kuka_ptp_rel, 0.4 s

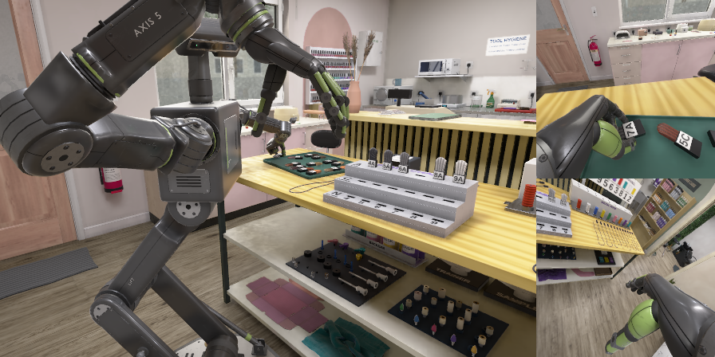R joints 54 109 -8 114 111 -92 20, 287 -422 352, 0 0 -100, 100 0 0, 96, tips 15 -12 123, 21 106 124, 4 106 125, -13 107 122, -28 104 102. L joints 79 107 -101 82 44 -75 149, 173 827 47, 25 48 -84, 84 -53 -5, 15, tips 15 -26 124, 15 -69 125, 7 -44 68, -10 -40 61, -21 -40 55. Torso joints 391. Base. Camera 297 -912 421, -10 95 -28, 99 10 -2

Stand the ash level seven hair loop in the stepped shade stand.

R: PTP_REL {A1 -0.08, A2 0.01, A3 0.08, A4 0.01, A5 0.01, A6 0.01, A7 0.03}
L: PTP_REL {A1 -3.71, A2 0.87, A3 5.24, A4 13.79, A5 -11.24, A6 -8.18, A7 -4.37}
L: GRIP(0.0)
L: SET_thumb({thumb_x 0.8, thumb_y -3.0, thumb_z -0.1})
L: SET_index({index_x 1.3, index_y 3.2, index_z -0.4})
L: SET_middle({middle_x 0.0, middle_y 0.0, middle_z -2.5})
L: SET_ring({ring_x 0.9, ring_y -0.2, ring_z -1.3})
L: SET_little({little_x -0.4, little_y -1.0, little_z -1.9})
